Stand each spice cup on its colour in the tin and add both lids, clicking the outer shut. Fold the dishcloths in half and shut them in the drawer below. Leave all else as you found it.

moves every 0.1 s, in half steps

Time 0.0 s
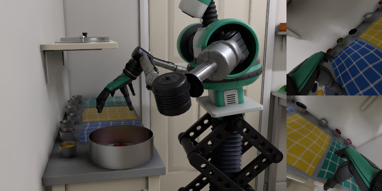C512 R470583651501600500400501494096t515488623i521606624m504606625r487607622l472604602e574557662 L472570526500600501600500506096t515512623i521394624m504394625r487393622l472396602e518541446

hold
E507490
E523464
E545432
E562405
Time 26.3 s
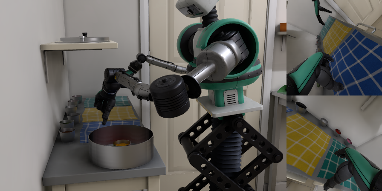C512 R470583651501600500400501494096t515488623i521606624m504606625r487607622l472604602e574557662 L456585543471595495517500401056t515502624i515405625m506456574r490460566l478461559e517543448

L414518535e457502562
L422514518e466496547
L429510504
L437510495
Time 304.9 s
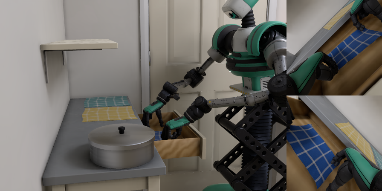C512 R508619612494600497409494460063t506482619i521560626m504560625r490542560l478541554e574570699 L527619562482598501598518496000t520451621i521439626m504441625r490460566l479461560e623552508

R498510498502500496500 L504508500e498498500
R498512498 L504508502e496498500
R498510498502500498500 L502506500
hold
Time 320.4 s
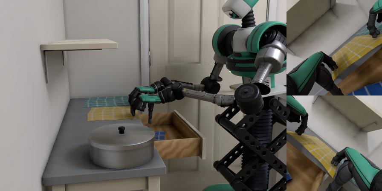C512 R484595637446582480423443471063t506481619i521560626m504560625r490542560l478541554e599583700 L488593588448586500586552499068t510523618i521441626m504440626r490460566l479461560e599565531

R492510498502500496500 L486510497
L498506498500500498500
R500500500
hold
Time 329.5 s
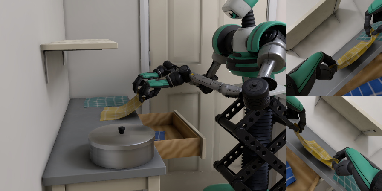C512 R493578635457589483418453467000t518556617i522567627m504563626r490542560l478541554e593580702 L500576585453588502588547496000t521444617i521433627m504440626r490460566l479461560e603558521

R504474492502500496500 L502474492500500496500
R505458488502500494500 L505458486500500492500
R507450486504498492500 L509452482500500490500
R511446484504498490500 L511446480500502490500
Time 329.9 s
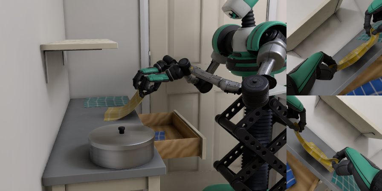C512 R494570633460590484416457466000t519556617i522567627m504563626r490542560l478541554e588578700 L501569582458591502590542496000t521444617i521433627m504440626r490460566l479461560e601554519

R513446481504498490500 L513448481500502490500
R515448481504500490500 L513448479500500490500
R517448481504500490500 L515448479500500490500e493466482
R519448479504498490500 L517448477500500490500
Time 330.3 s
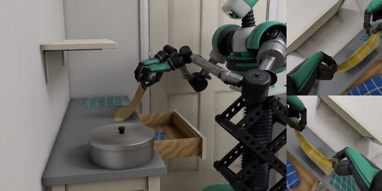C512 R497560629467593486413465465000t519556617i522567627m504563626r490542560l478541554e579575695 L504558578464593502593536495000t521444617i521433627m504440626r490460566l479461560e600548516

R521448477504498490500 L521448475500500488500
R525446477504498490500 L525446475500502488500
R529446477504498492500 L527446475500502490500
R531454477504498492500 L531452477500502490500
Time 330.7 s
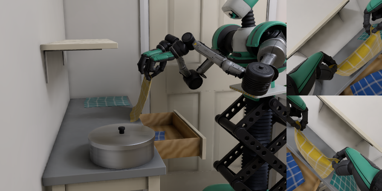C512 R503549625474596488412471462000t519556617i522567627m504562626r490542560l478541554e571570689 L510547573471596502596529494000t521444617i521433627m504440626r490460566l479461560e600542512

R531464477504500490500 L533464477500502488500
R531480479504500490500 L531478479500500490500
R531496481504498492500 L531494481500500492500
R533510483 L533508483500502494500
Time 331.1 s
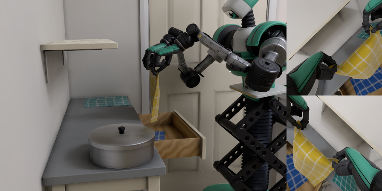C512 R510544620480598491411478461000t519556617i522567627m504562626r490542560l478541554e567567683 L517542569478597502597522493000t521444617i521433627m504440626r490460566l479461560e603538509

R535516485502498496500 L535516483500502494500
R535522487502498496500 L535522487
R533526487502498496500 L534526489500502496500
R526528491502498496500 L528528491500502496500
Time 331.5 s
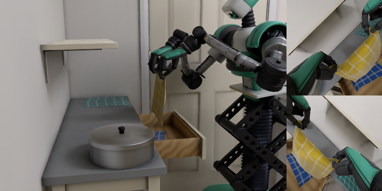C512 R517549617483598492411481459000t519556617i522567627m504562626r490542560l478541554e569569683 L524547566481598502598519492000t521444617i521433627m504440626r490460566l479461560e611538505

R520528495 L520526495500502496500
R516528499500500498500 L516528497
R514528499 L514530499
R512532500 L512532500
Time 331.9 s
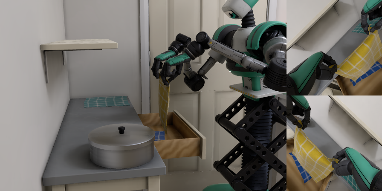C512 R521555616484598492410482459000t519556617i522567627m504562626r490542560l478541554e573573684 L528553565482598502598518491000t521444617i521433627m504440626r490460566l479461560e616538503

R510532500 L510532500
R506526500 L506528500
R502520500 L502520500
L502510500
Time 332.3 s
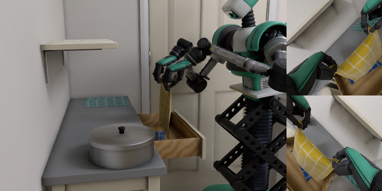C512 R522560616484598492411482459000t519556617i522567627m504562626r490542560l478541554e577575687 L529559565483598502598518491000t521444617i521433627m504440626r490460566l479461560e619538502

R500504500
hold
hold
L500500500
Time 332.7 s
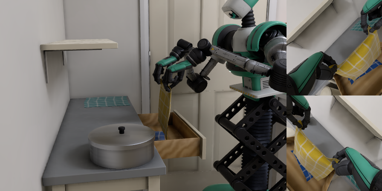C512 R522561616484598492410482459000t519556617i522567627m504562626r490542560l478541554e577575687 L529559565483598502598518491000t521444617i521433627m504440626r490460566l479461560e620538502

hold
hold
hold
hold
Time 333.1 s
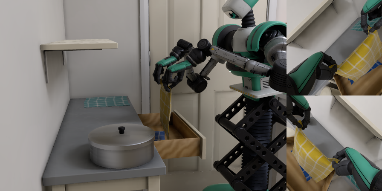C512 R522561616484598492410482459000t519556617i522567627m504562626r490542560l478541554e577575687 L529559565483598502598518491000t521444617i521433627m504440626r490460566l479461560e620538502

hold
hold
hold
hold
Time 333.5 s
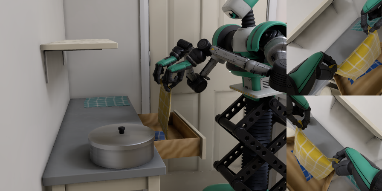C512 R522561616484598492410482459000t519556617i522567627m504562626r490542560l478541554e577575687 L529559565483598502598518491000t521444617i521433627m504440626r490460566l479461560e620538502

hold
hold
hold
hold
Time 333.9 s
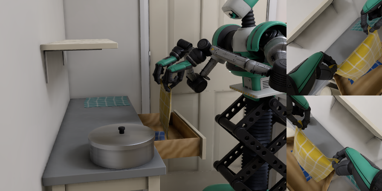C512 R522561616484598492410482459000t519556617i522567627m504562626r490542560l478541554e577575687 L529559565483598502598518491000t521444617i521433627m504440626r490460566l479461560e620538502

hold
R508502502502500496500 L508500500498500496500
R516506501506498492500 L516500499498500490500
R520510501507498488500 L520504501497502484500
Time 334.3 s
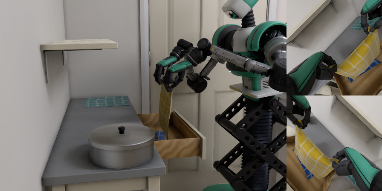C512 R524561617487599494410485458000t519556617i522567627m504562626r490542560l478541554e577575687 L531560565486599501599514491000t521444617i521433627m504440626r490460566l479461560e619538502

R520514501507498486500 L520506501497502480500
R514516499507498486500 L512512500497502484500e488496502
R504518500507498488500 L500514498500502490500
R494518498 L490518496
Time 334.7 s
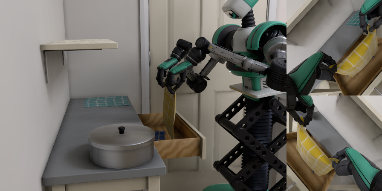C512 R527565617497600499410496457000t519557617i522567627m504561626r490542560l478541554e576575685 L534562564497600500599503489000t521444617i521433627m504440626r490460566l479461560e617538503

R486520499500500498500 L484520497500500500500
R480520499498500502500 L480520497500498504500
R478522497496502506500 L478520497500498508500
R476520497496502510500 L478520497500498510500
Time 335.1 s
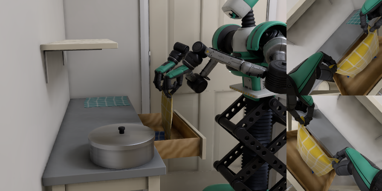C512 R523569616497600499410496457000t519557617i522567627m504561626r490542560l478541554e578576686 L530566564495600500599505490000t521443616i521433627m504440626r490460566l479461560e617540503

R476520497494502510500 L476520495500498512500
R474520497495502512500 L476520495501498514500
R474524497495502514500 L476524495501498516500
R474524497495502514500 L476524495501498516500
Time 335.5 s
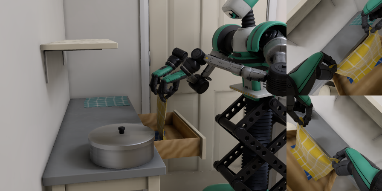C512 R517574615487599495410486458000t519557617i522567627m504561626r490542560l478541554e581577689 L524571563485599501598515491000t521443616i521433627m504440626r490460566l479461560e618542504

R476526495493502514500 L476526495501498516500
R476528495493502516500 L476528497501498516500
R476528497493502516500 L476528497501498516500
R474528497493502514500 L476528495503498516500
